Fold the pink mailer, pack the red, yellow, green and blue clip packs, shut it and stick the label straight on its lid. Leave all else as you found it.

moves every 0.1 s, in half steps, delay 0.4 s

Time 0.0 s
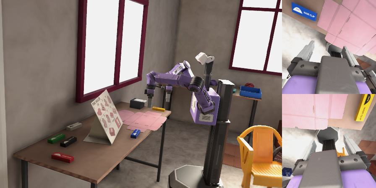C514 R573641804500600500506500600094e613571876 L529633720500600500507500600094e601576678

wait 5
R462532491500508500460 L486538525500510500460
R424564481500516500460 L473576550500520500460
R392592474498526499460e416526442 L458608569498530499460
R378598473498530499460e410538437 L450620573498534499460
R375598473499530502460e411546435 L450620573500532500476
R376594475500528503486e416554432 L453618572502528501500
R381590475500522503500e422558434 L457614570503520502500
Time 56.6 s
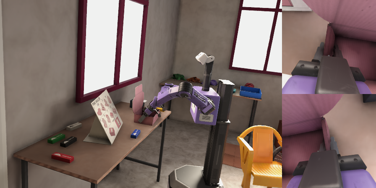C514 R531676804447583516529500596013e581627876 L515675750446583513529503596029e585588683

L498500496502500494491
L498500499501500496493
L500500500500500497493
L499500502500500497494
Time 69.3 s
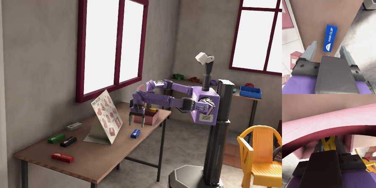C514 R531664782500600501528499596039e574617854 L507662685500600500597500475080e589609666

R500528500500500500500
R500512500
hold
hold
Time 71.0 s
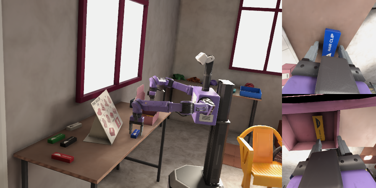C514 R540650797498600502511499599054e580611869 L507679686500600500597500474068e588615665

R581476631498466496500e607512608 L500498500500500500497
R583474630496470495500e615512597
R584472628498476496500e622514587 L500498500499500502497
R579474622499482494500e620516573
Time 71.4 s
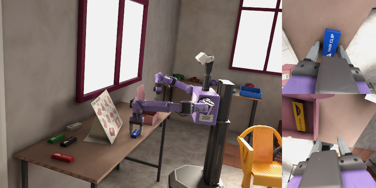C514 R553646819498600502489498599054e593612889 L507679686500600500597500474062e588615665

R558482586e590508547 L500500500500500500497
R532490547e549506524
R512498517501498498500e518498506 L498502499500500500497
R502500504e504498501 L498502499
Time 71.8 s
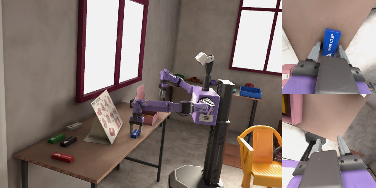C514 R566641840499600500474500597054e613615905 L507678686500600500597500474056e588615665

L500500500500500500497
hold
L500498500500500500497
L500500500
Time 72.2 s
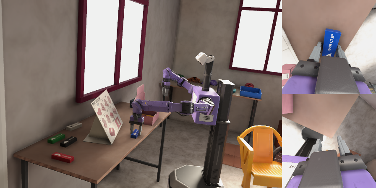C514 R570640846500600500472500596054e619615908 L507679686500600500597500474050e588615665

L500500500500500500497
hold
L500500500500500500497
hold
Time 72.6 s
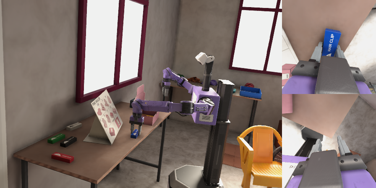C514 R570640846500600500472500596054e619615908 L507679686500600500597500474044e588615665

hold
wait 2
L500478500500500500496
L504454505500496500509
L516430539500482500500e507472500
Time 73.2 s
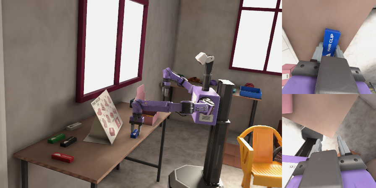C514 R570640846500600500472500596054e619615908 L507679686500600500597500474039e588615665

L528420579500462500500e508464503
L540422613497442500500e504454511
L547430628497430500500e497446520
L549442632497420500500e493442530
L547448630497416500500e490442537
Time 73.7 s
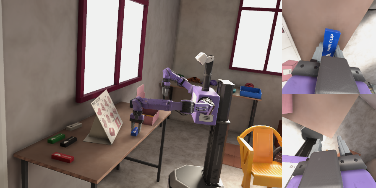C514 R570640846500600500472500596054e619615908 L508671689500600500598500479039e589611665

L545452626497414500500
L543454625500414500500
L539458627502414501500
L537464633503414502500
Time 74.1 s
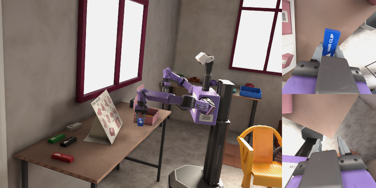C514 R570640846500600500472500596054e619615908 L515660709499600498598501519039e588602669

L535478639504414501500e481442581
L533494645504418501500e478452589
L529518642504428501500e473468592
L523536630504442501500e473480590
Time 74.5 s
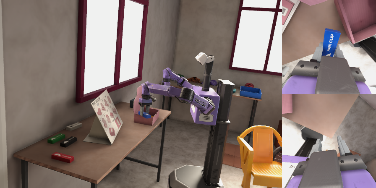C514 R570640846500600500472500596054e619615908 L523652730500600497577502563039e586590679

L513536595503460500500e477492568
L508526559503476500500
L502512527
hold
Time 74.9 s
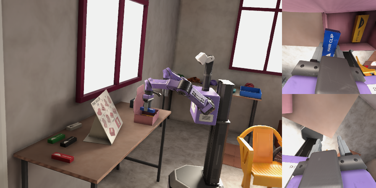C514 R570640846500600500472500596054e619615908 L528652754500600498542501591039e582584694

hold
hold
L484516508
L473534512500498500500
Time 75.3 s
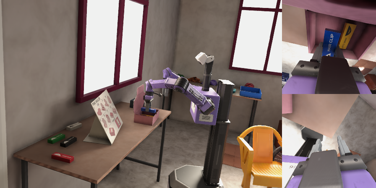C514 R570640846500600500472500596054e619615908 L529656764500600500528500596039e580583700

L473558512
L484576508
L495586504e476536505
L500586500e479538502
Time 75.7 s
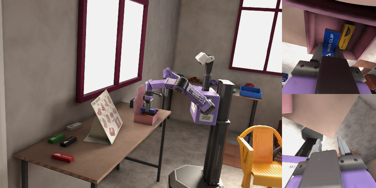C514 R570640846500600500472500596054e619615908 L528657764500600500528500596039e580584700

L501570498
L500550500502500501515
L500526500
hold
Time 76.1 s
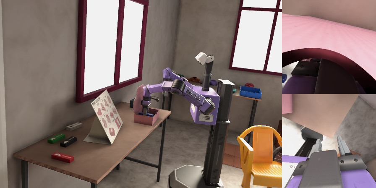C514 R570640846500600500472500596054e619615908 L526669766500600500528500596039e576588704

hold
hold
L500500500
hold
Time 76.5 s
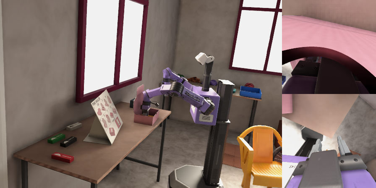C514 R570640846500600500472500596054e619615908 L526678766500600500528500596054e574593704

hold
L500478500
L503452502500502500500
L522420517501508506500e524460491
L545402534504518511500e535448484
L564392548509530522500e546442472
L574392555514538528500e552446461
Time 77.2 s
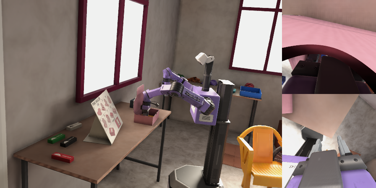C514 R570640846500600500472500596054e619615908 L526676766500600500528500596054e574591703

L574398555516536529500
L568406553516530525500
L550432540512520517500
L531458526508512509500
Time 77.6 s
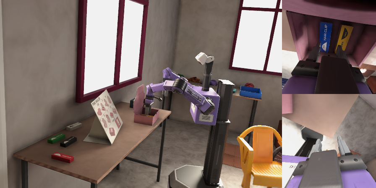C514 R570640846500600500472500596054e619615908 L531663770494600503535499594054e579585701

L514482511
hold
L502498501
hold
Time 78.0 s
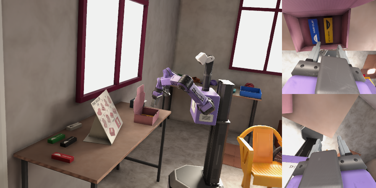C514 R570640846500600500472500596054e619615908 L543646779480597514553498585054e588577696

hold
hold
R500498500 L500498500
R500488500e498490499 L500488500e497492500
R500474500e498476499 L500474500e497478500
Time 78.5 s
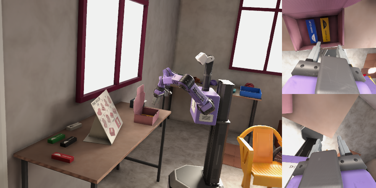C514 R570640846500600500472500596054e619615908 L544644780480597516554498584054e588576695

R500458500e498460499 L500460500e498462499
R501446498e498448499 L500446500e500450500
R501436498e498440499 L500436500e503444500
R500438500e498442499 L500438500e503444500
R500444500e498444499 L501442498e502446501
